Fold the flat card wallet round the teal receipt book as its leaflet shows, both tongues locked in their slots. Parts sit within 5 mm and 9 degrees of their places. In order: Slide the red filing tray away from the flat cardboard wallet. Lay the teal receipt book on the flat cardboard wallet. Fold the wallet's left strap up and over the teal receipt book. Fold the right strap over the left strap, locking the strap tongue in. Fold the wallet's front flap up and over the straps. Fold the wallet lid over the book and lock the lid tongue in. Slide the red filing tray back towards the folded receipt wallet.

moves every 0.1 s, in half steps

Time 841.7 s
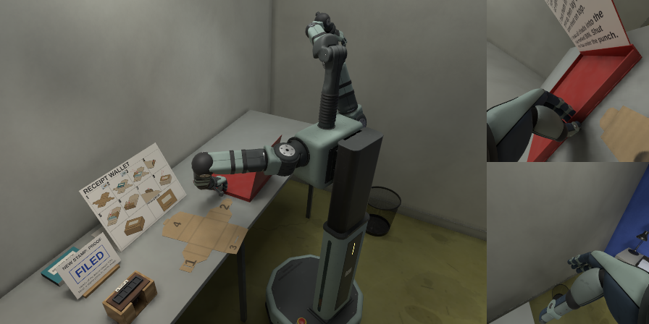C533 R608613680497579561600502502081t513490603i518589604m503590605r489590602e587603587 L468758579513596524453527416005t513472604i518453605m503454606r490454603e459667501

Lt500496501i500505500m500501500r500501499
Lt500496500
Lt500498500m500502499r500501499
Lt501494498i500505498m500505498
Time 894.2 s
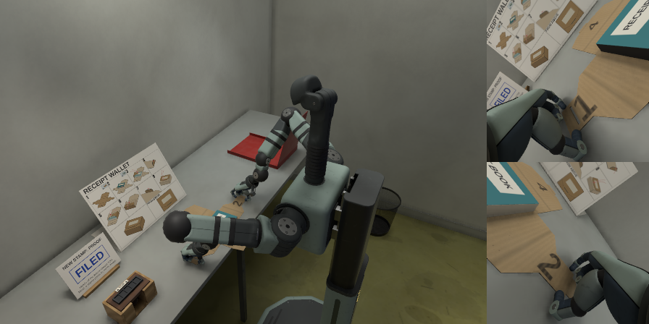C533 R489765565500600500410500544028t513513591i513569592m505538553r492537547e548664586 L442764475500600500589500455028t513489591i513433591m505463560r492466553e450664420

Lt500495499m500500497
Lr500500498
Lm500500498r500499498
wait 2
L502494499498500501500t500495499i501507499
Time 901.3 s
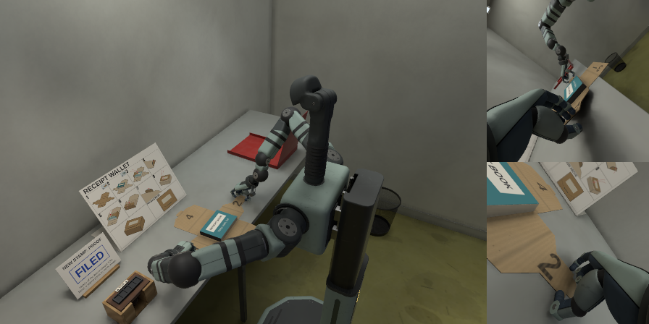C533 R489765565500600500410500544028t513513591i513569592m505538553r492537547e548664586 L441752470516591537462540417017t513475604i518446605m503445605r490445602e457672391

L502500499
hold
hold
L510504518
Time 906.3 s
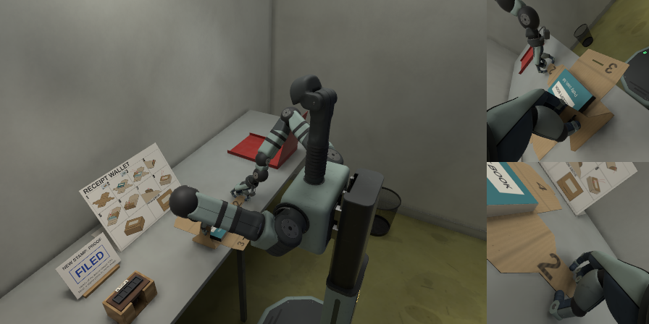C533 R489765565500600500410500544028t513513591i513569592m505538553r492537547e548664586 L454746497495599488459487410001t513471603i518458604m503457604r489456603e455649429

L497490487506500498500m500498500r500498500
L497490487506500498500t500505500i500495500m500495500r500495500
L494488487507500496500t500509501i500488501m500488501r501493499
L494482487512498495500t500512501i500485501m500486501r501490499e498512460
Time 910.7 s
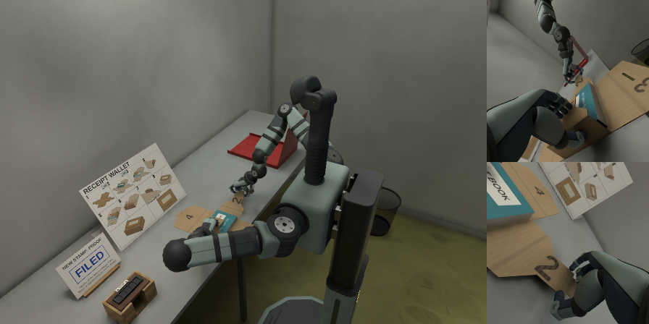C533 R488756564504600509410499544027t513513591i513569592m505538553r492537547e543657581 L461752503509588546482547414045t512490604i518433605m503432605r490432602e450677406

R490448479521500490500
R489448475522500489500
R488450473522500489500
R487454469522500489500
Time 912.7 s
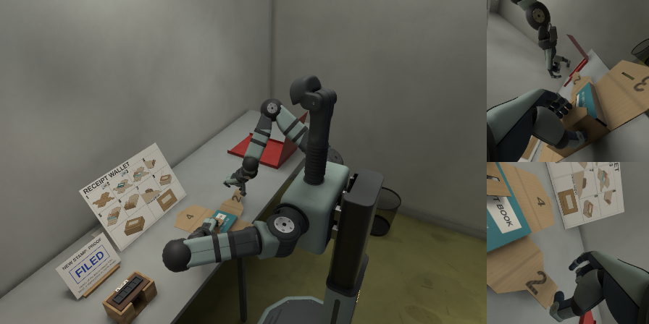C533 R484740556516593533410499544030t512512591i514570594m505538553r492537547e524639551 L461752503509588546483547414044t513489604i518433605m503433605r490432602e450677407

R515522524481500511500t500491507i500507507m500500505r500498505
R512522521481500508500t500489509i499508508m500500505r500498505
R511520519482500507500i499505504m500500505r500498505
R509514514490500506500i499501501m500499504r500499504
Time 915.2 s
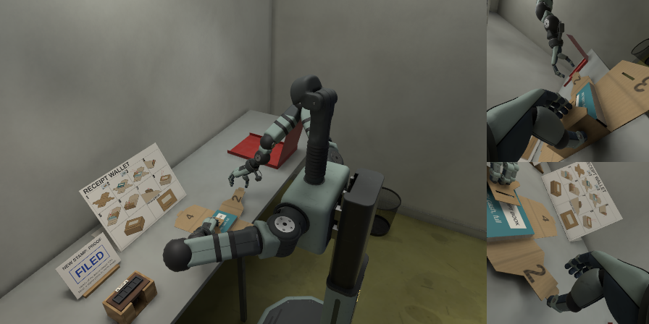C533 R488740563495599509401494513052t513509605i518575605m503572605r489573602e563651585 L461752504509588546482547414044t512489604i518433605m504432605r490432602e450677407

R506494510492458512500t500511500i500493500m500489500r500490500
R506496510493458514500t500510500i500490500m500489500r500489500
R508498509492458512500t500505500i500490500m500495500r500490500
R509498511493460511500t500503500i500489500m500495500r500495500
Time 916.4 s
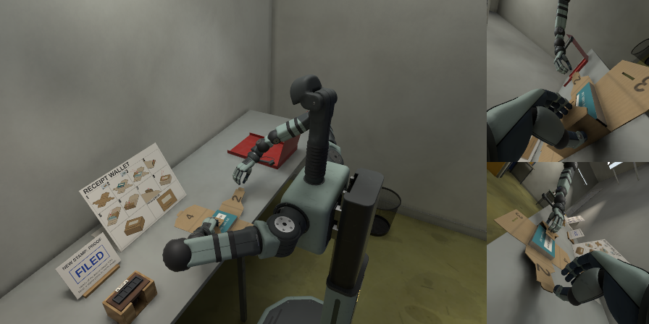C533 R491740569476594477431467435018t513525604i517557605m503555605r489556602e579667592 L461752503509588546482547414044t512489604i518433605m503432605r490432602e450677407

R505516503495464507500
R504524502495464504500
R502530499497466503500 Lm501500500
R503532497498472501500
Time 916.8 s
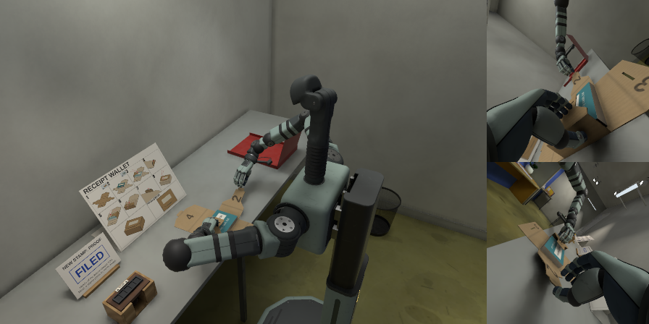C533 R491745569480592468452462421021t513523604i517556605m503556605r489556602e568670592 L461752503509588546482547414044t512489604i518433605m503432605r490432602e450677407

R503524497500480500500
R503512497500490500500
R500504497500496500500
R502500499
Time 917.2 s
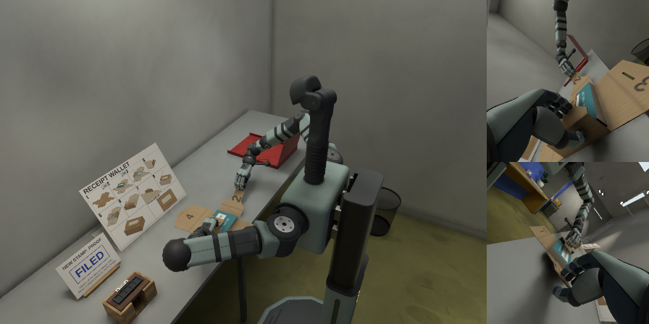C533 R491749569483592465460461417021t513523604i517556605m503556605r489556602e563672592 L461752503509588546483547414044t513489604i518433605m504432605r490432602e450677407

hold
hold
R494504487504500499500 Lm499501500
R489514478507500496500
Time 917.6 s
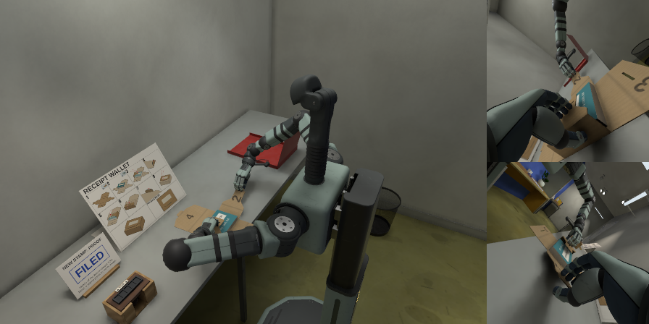C533 R491750567483593467459463416021t513523604i517556605m503556605r489556602e563671592 L461752503509588546482547414044t512489604i518433605m503432605r490432602e450677407

R493528482516500492500
R499542493528500487500
R500542497532500486500e463480487
R499536496531500484500
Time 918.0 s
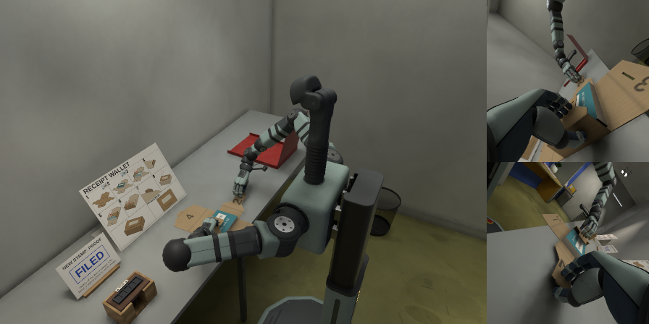C533 R490759567492599485457483411021t513522604i517556605m503556605r489556602e556668589 L461752503509588546482547414044t513489604i518433605m503433605r490432602e450677407

R497518490531500484500
R494502484534500485500t500502500
R492494478528500487500
R488494473519500492500 Lm501500500
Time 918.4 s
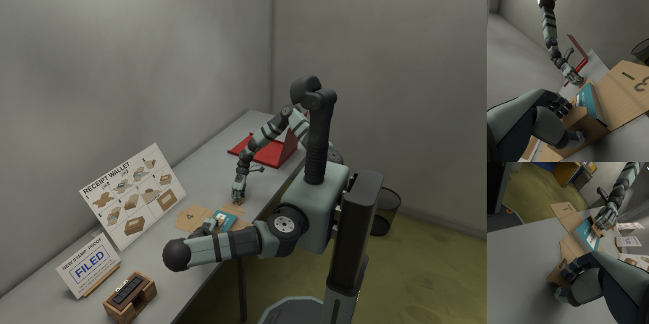C533 R489760564503600506456507410022t513521605i517555605m503556605r489556602e547660585 L461752503509588546482547414044t513489604i518433605m503433605r490432602e450677407

R489500475498500501500t500503500
R493502482479500510500t500504500i500502500
R499502493481500508500i500501500
R504500502491500505500
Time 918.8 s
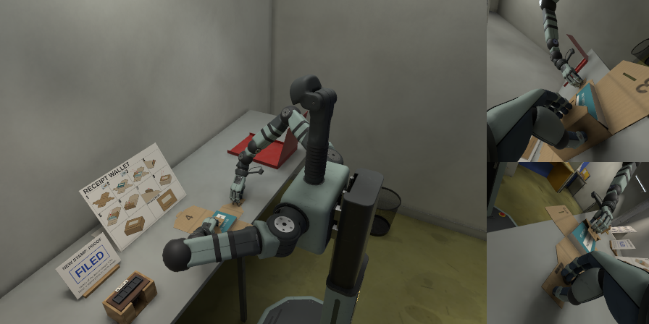C533 R487760561499600498456497410020t513523605i518556605m503556605r489556602e547663585 L461752504509588546482547414044t512490604i518433605m504432605r490432602e450677407

R510496515491500505500t500503499
R516494528485500507500
R517494530478500511500
R514498523475500513500t500498500 Lm499500500
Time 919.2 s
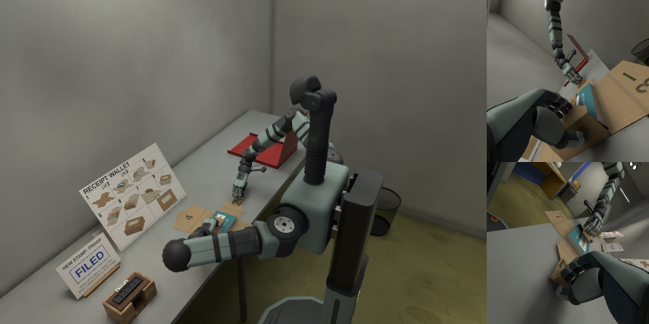C533 R490759566493599485457483411018t513526604i518556605m503556605r489556602e553666588 L461752503509588546483547414044t512489604i518433605m504432605r490432602e450677407

R510500515473500515500
R507500512475500513500
R506500508476500512500t500499500
R504500502478500511500
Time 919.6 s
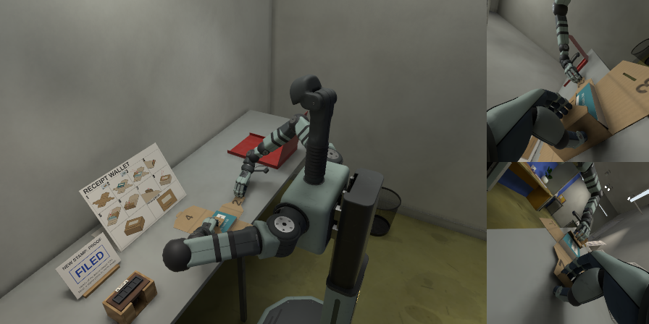C533 R490759567483593467459463416020t512523604i518556605m503556605r489556602e558675591 L461752503509588546482547414044t512489604i518433605m503432605r490432602e450677407

R503500500485500507500 Lm501500500
R502498499493500504500
R502498499
hold
hold
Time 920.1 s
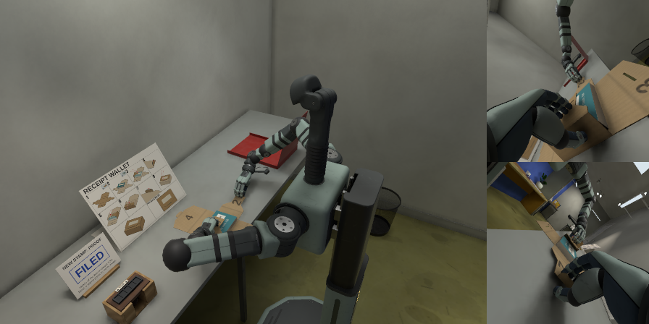C533 R490759567481591462460458418020t512523604i518556605m503556605r489556602e560680592 L461752503509588546483547414044t513489604i518433605m504432605r490432602e450677407

R496498480 L500498497m499500500
R489494465 L501498494
R488478463 L499500493
R491460471503504500500 L499500493
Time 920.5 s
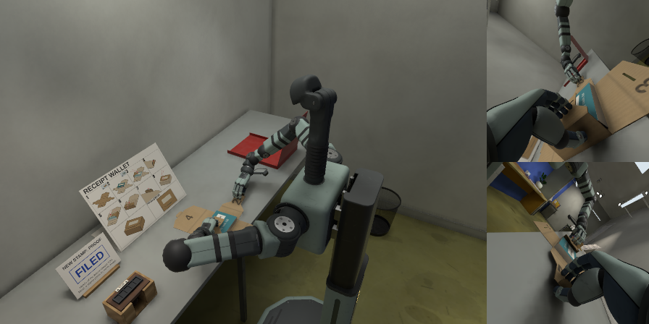C533 R489757562481591462460458418020t512523604i518556605m503556605r489556602e559678592 L461752503509588546482547414044t513489604i518433605m503432605r490432602e450677406

R490448472507504496500 L499500493
R486444468510504494500e503456495 L501498494
R484446462513502494500 Lm501501500
R483448457516500492500
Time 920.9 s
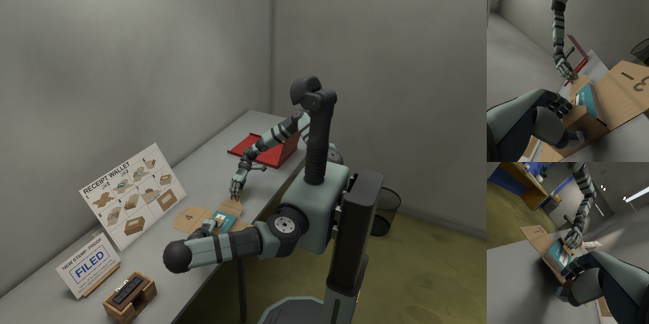C533 R486747556483594470457465417020t512523604i518556605m503556605r489556602e560668591 L461752502509588546483547414044t513489604i518433605m503432605r490432602e450677405

R477454451519500489500
R475464445522500489500
R474476444524500488500
R476486447524500488500
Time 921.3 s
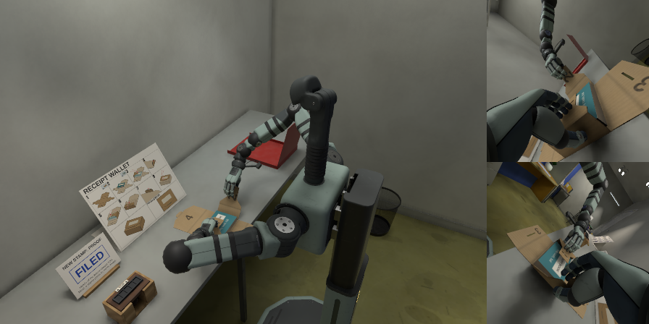C533 R481739546492599485455483413021t512523604i518556605m503556605r489556602e553657585 L461752502509588546483547414044t513489604i518433605m504432605r490432602e450677405

R484492462516500492500
R493496480509500495500
R498498494t501500501 Lm499501500
R502498499
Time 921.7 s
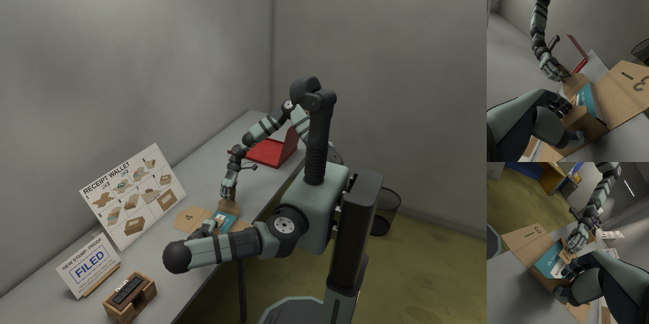C533 R479739541497600494454493412021t512522604i518556605m503556605r489556602e547652581 L461752502509588546483547414044t513489604i518433605m504433605r490432602e450677405

hold
hold
Rt500504499i500499500m500498500r500498500
Rt500503499i500495500m500495500r500495500 Lm500499500
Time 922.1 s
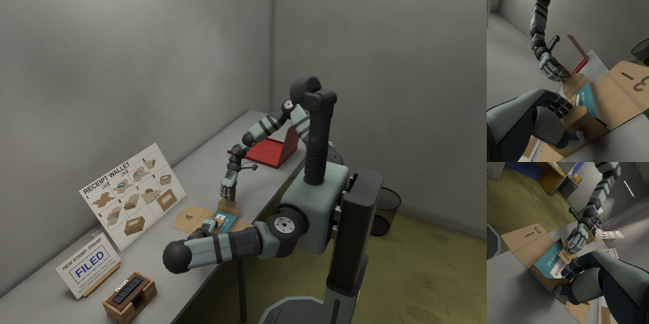C533 R479739541497600494454493412019t513524605i518556605m503555605r489555602e547652581 L461752502509588546482547414043t513489604i518433605m503433605r490432602e450677405

Rm500495500r500495500
Ri500495500m500495500r500495500
Rt499500500i500495500m500495500r500495500
Ri500495500m500495500r500495500 Lm501500500
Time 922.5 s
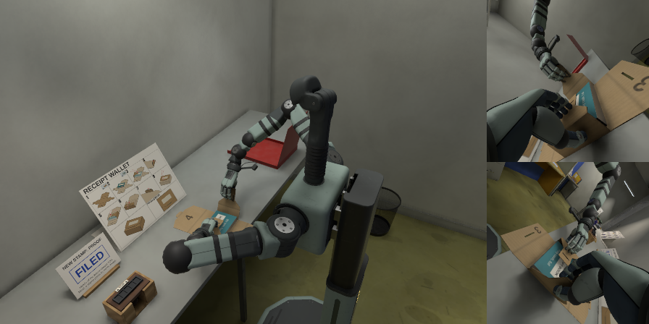C533 R479739541497600494454493412012t512524605i518549605m503548605r489548602e547652581 L461752502509588546483547414044t513489604i518433605m503432605r490432602e450677405

Ri500495500m500495500r500495500
Ri500495500m500495500r500495500
Rt500502500m500499500r500495500
Rt501507499i500498499m500500499r500496500
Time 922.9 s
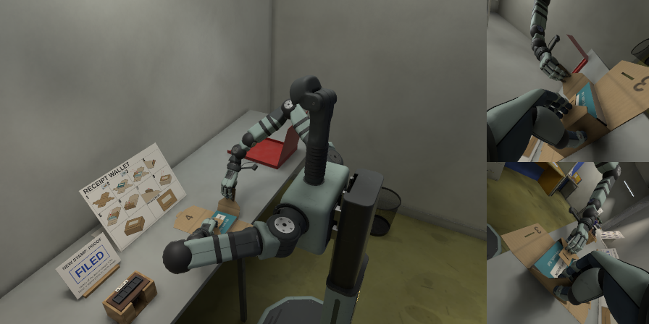C533 R479739541497600494454493412007t512525605i518544606m503544605r489542602e547652581 L461752502509588546483547414044t513489604i518433605m504432605r490432602e450677405

Rt501511497i500497498m500499499
Rt502514495i500495497m500497498
Rt501511496r501498499
Rt501511497i499495498m500497499r501496498 Lm499501500
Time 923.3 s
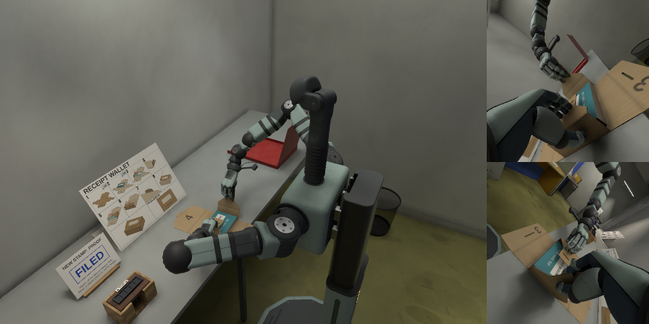C533 R479739541496600494454493411000t513531603i518542604m503543604r490542603e547652581 L461752502509588546483547414044t513489604i518433605m504432605r490432602e450677405

R502500499503500500500t501510497
R503500500513500494500r500497498
R503502500524502488500t501512496i500495498m501497499
R502506499528502484500
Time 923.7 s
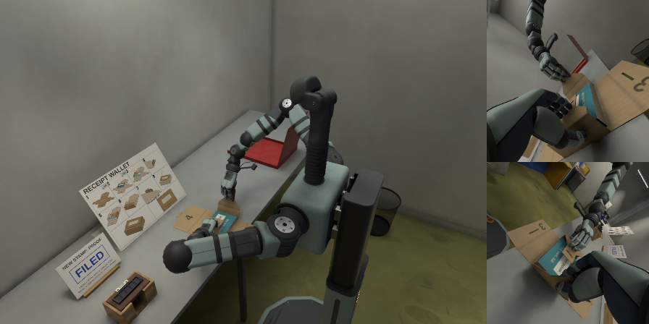C533 R479739541502600505454506412000t513530604i517541604m504542604r489541602e544649578 L461752502509588546482547414044t513489604i518433605m503433605r490432602e450677405

R502508499528502484500r501498499
R500512497530502486500e455480459
R499518496530500486500
R498520491528500484500 Lm501500500
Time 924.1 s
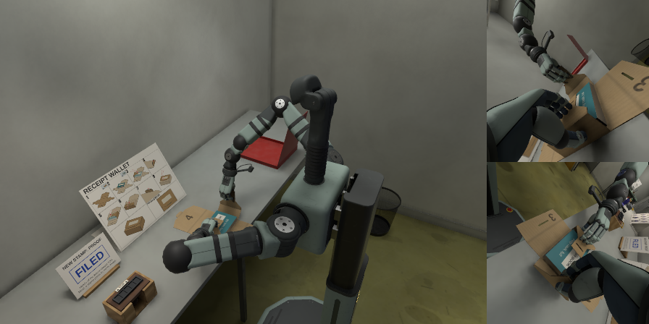C533 R479742542513596526456529415000t513530604i518541604m504542604r490541602e535644569 L461752502509588546483547414043t513489604i518433605m503433605r490432602e450677406

R497524490528500484500
R496524485530500486500
R496524485530502486500
R494522484528502487500
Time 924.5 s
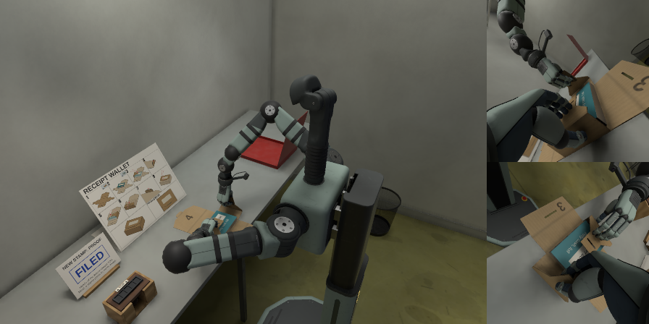C533 R478747540524586546460552424000t513531604i518541604m504542604r490542602e523643556 L460752502509588546483547414044t513489604i518433605m504432605r490432602e450677406

R494520484524500488500
R497514490516500492500
R499506496509500495500
R503502500
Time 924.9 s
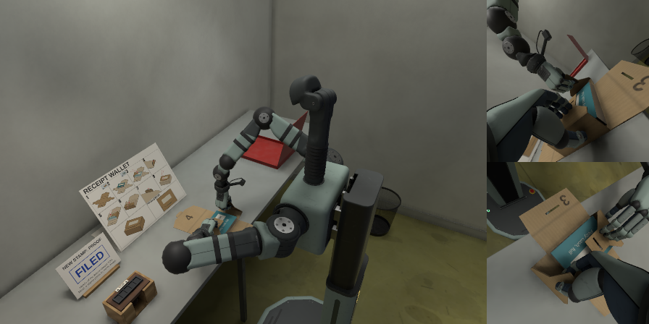C533 R477750538528579555463562430000t513531604i518541604m504542604r490542602e516645546 L460752502509588546483547414044t513489604i518433605m504432605r490432602e450677406

Lm499500500
hold
Lm499500501
hold
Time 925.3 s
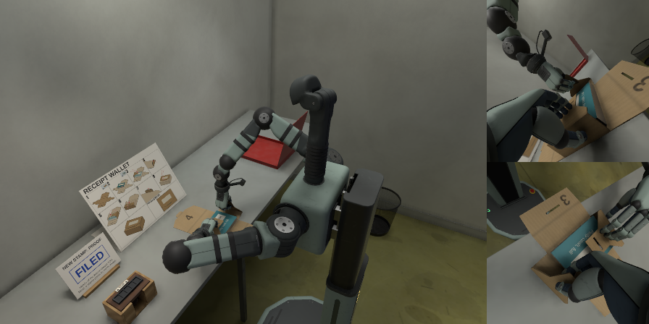C533 R477750538528579555463562430000t513531604i518541604m504542604r490542602e516645546 L461752502509588546482547414044t513489604i518433605m503432606r490432602e450677406

hold
hold
Rr500499500
R503500503 Lm501501499
hold
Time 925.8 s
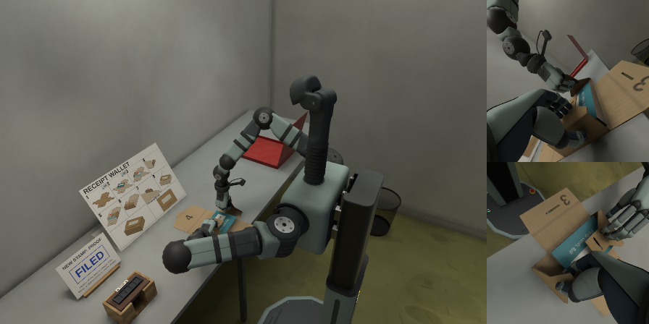C533 R477750538528579555463562430000t513531604i518541604m504542604r490542603e516645546 L460752502509588546483547414044t513489604i518433605m503432606r490432602e450677406

hold
hold
R504494505493500504500t501506498i500498499m500498499
R508488509484500508500t499500500i500499500m500499500r500499500
